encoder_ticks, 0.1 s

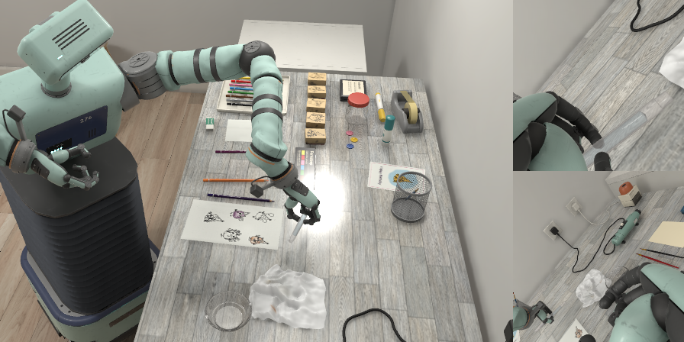R joints 87 78 -20 135 -117 72 -63, 489 -70 295, 7 97 -24, 91 -16 -38, 19, tips 14 17 90, 14 62 91, 5 36 63. L joints 120 73 -99 92 -134 80 -114, 699 297 51, 2 -6 -100, -82 -57 2, 1, tips 13 -29 89, 16 -48 91, 5 -37 53. Torso joints 64. Camera 1311 -344 1004, -57 47 -67, 63 77 0
3042,2939,1825,3583,713,2872,1337,19,14,17,90,14,62,91,5,36,63,3416,2873,918,3092,524,2958,753,1,13,-29,89,16,-48,91,5,-37,53,64

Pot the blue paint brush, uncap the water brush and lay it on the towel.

3029,2914,1797,3576,694,2891,1406,18,14,17,90,14,58,91,5,36,63,3458,2818,926,3104,518,3067,851,0,18,-50,76,20,-27,76,5,-37,53,64
